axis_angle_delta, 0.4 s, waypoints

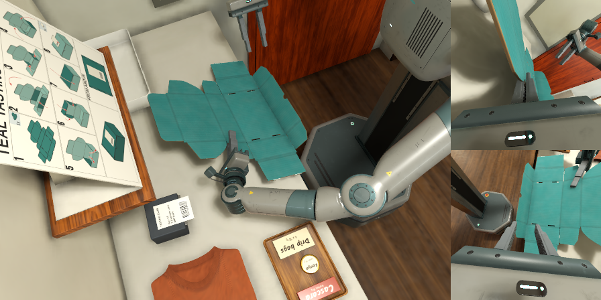R 443 -310 976, 0 56 -83, 100 0 0, 50. L 646 -56 888, -30 -91 -27, -52 -9 85, 3. Base. Camera 805 488 1887, -11 -45 -89, -93 36 -7

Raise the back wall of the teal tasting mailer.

right position: 8.8 -6.6 -3.6; rotation: 1.00 -0.01 -0.01 11.3; gripper: 3.9
left position: 2.0 -0.2 -3.6; rotation: -0.12 -0.99 -0.04 46.1; gripper: 0.0
base: 0.0 0.0 0.0
